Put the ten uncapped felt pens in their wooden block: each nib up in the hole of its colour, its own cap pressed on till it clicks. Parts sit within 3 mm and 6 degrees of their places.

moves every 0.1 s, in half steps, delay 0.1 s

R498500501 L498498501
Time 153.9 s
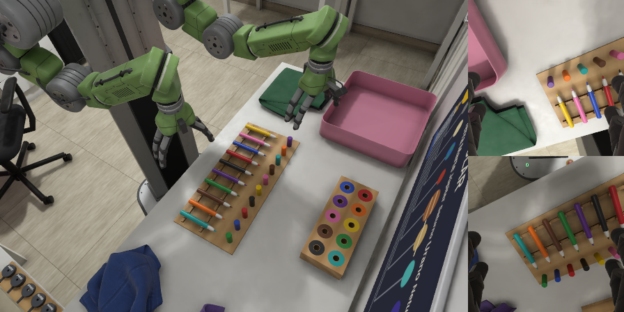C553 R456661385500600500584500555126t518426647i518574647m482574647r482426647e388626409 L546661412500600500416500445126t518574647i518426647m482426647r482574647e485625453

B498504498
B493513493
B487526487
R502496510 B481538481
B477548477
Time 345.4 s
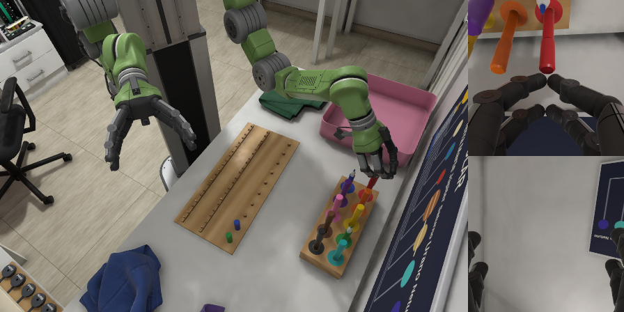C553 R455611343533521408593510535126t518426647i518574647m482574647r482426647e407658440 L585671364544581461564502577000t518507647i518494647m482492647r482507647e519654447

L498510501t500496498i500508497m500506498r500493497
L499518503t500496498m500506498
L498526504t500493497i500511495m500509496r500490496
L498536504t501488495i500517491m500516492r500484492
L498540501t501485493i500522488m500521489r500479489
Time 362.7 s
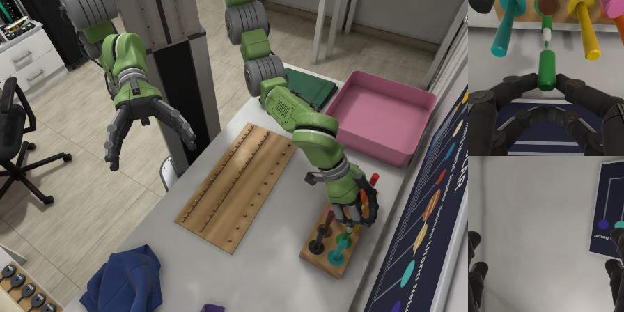C553 R455611342533521408593510535126t518426647i518574647m482574647r482426647e407658440 L562667331549581468555500584011t519513646i518487646m482496643r482507644e512637423

hold
hold
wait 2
L498500504
hold
hold
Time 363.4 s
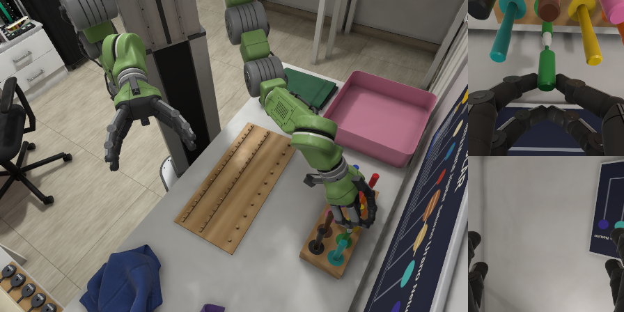C553 R455611342533521408593510535126t518426647i518574647m482574647r482426647e407658440 L562668331549581467555500583010t519513646i518487646m482496643r482507644e511638423

hold
L501502502498498501500
L503510501497498502500
L503520501
L501528502t500490496i500515494m500509496r500491496
L499528503t500497499i500505498m500503499r500497499
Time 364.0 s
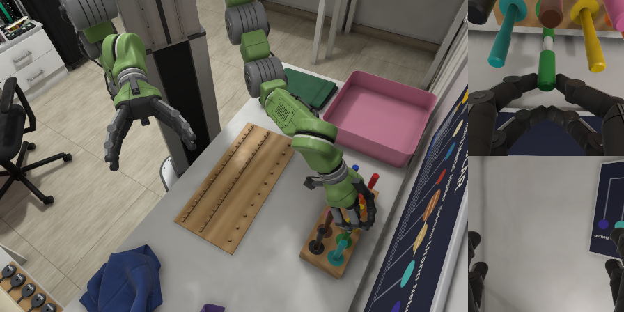C553 R455611342533521408593510535126t518426647i518574647m482574647r482426647e407658440 L562672331548581467554502584011t519513646i518487646m482496643r482507644e512639424

L499524503t500501500i500499500m500499500r500501500
L499518503t500501500i500499500m500499500r500501500
L499512503t500502500i500499500m500498500r500502500
L499502503t500502500i500498500m500498500r500502500
L499492503t500505499i500495499m500493500r500506500
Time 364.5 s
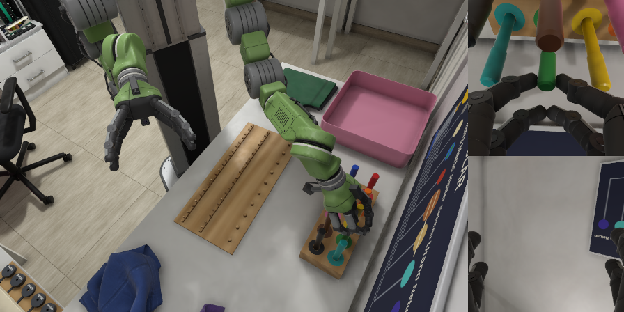C553 R455611342533521408593510535126t518426647i518574647m482574647r482426647e407658440 L562677331548581467554502584016t519516647i518484647m482493644r482510644e511640425

L498478501t500505500i500496500m500490502r500508502
L497470502t500497500i500504500m500498502r500502502
L498470504t500496500i500504500m500500502
L498480504t500496500i500505500r500497501
L499488503t500496500i500505500m500504500r500496500
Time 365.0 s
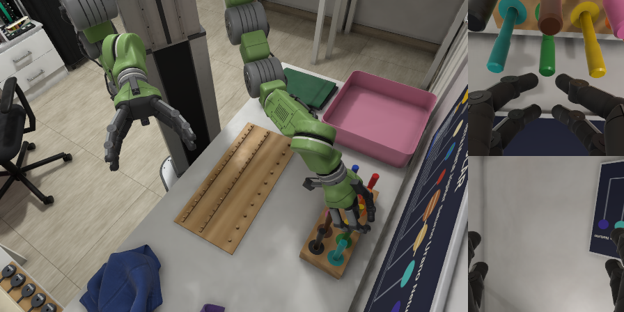C553 R455611343533521408593510535126t518426647i518574647m482574647r482426647e407658440 L562671331548581467555502584015t519516646i518485647m482488646r482513646e511639424

Lt500496500i500505500m500504500r500496500
L501500502t500496500i500505500m500504500r500495500
Lt500496500i500505500m500504500r500496500
L499502503t500496500i500505500m500504500r500495500
Lt500496500i500505500r500495500
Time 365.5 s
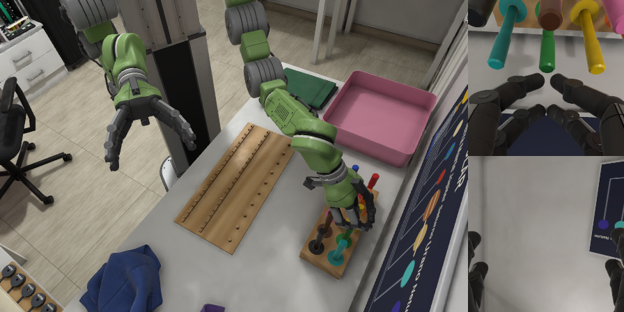C553 R455611342533521408593510535126t518426647i518574647m482574647r482426647e407658440 L562671331548581467554502584002t519510646i518492647m482493646r482508647e511639424

L498502501t500496500i500504500r500496500
L498504501t500496501
L499514503t500499499i500504498m500504498r500496498
L499524503t500494497i500511495m500511495r500489495
L499534503t500496498i500508497m500508497r500492497
